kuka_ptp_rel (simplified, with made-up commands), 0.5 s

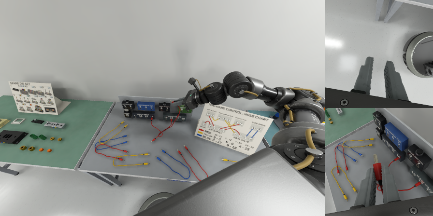R joints 58 69 -54 134 -50 -18 99, 503 -258 403, 60 53 -60, 66 -75 0, 11. L joints 25 110 -44 117 -52 11 81, 330 582 341, 22 -12 -97, -48 -88 0, 20. Torso joints 916. Base. Head -21 46. Camera 125 -30 811, 65 -25 -72, -37 -93 0

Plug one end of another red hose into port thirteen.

R: PTP_REL {A1 3.68, A2 2.28, A3 2.20, A4 0.07, A5 -3.15, A6 4.60, A7 3.39}
R: GRIP(0.0)
L: PTP_REL {A1 0.06, A2 0.08, A3 -0.10, A4 0.08, A5 0.07, A6 -0.01, A7 0.02}
